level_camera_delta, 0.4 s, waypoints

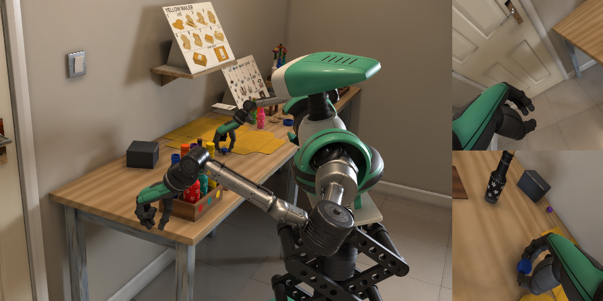R 31 796 2049, 0 100 0, -99 0 -11, 26, tips 15 25 124, 24 67 125, 6 65 126, -10 40 66, -22 39 59. L -143 629 1090, 0 100 -1, 94 0 -34, 13, tips 15 -33 124, 24 -61 125, 6 -61 125, -10 -40 66, -21 -40 59. Base. Camera 822, 2 36 93, 100 -5 0

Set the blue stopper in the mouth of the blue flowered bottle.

R500493499500500500483t501515497i499493499m500495497r500500495l501500497 L500500500t500501500m500500500r500500500l500500500 B500500500
